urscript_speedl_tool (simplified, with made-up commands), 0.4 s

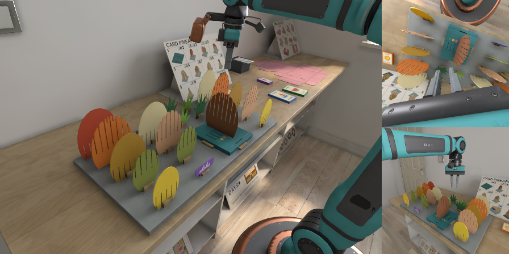R 146 249 816, -1 100 0, -18 -1 -98, 20. Camera 520, 3 53 84, 100 -6 0

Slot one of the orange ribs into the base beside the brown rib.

speedl(in_tool([-0.003, -0.133, 0.000, -0.01, 0.02, -0.72]), a=5)
rq_move(210)
